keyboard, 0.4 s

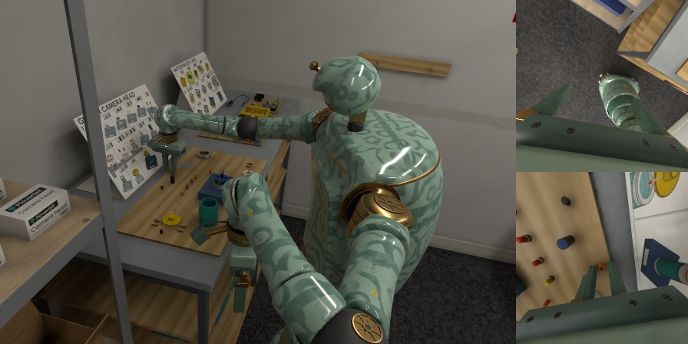R -275 697 1193, 1 100 0, -96 1 28, 22. L 9 565 530, 0 100 0, -1 0 100, 110. Base. Camera 1586, 4 50 87, 100 -8 0

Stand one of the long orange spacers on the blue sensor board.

R> r1 s1 x16
